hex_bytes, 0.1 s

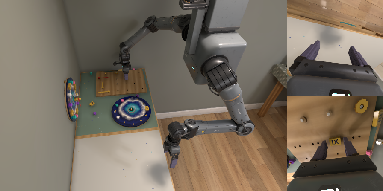R -123 1192 1411, 0 100 0, -15 0 99, 53. L 170 1062 570, -6 98 -19, 22 -18 -96, 94. Base. Camera 1233, 2 71 70, 100 -3 0

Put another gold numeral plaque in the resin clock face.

8077F982D8008008006E9800800800800800800000800800800
